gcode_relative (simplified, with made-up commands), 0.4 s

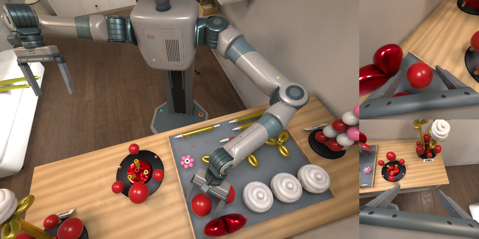R 474 -377 396, 49 9 -87, 17 -98 0, 128. L 769 250 96, 50 -18 -85, -35 -94 0, 112. Base. Camera 832 218 882, -51 -13 -85, -16 99 -6

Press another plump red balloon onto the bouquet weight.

T2 G91 G1 X-0.1 Y0.3 Z-12.2
